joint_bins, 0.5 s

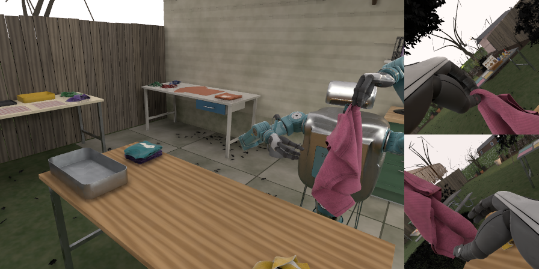R joints 69 40 -37 107 89 -45 69, 547 -54 1164, -15 97 -19, 99 16 0, 61, tips 15 9 124, 22 85 125, 4 85 125. L joints 122 22 -45 84 52 -91 34, 582 118 1394, 56 -14 -82, -79 20 -58, 0, tips 15 -41 122, 21 -56 125, 4 -55 124. Torso joints 246. Base. Camera 1528 270 1576, -72 -61 -34, -65 76 2

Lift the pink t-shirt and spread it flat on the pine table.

133 91 136 87 158 133 100 133 128 135 128 127 123 128 128 125 128 128 128 128 128 128 128 128 0 128 128 128 128 128 128 128 128 128 128 128 128 128
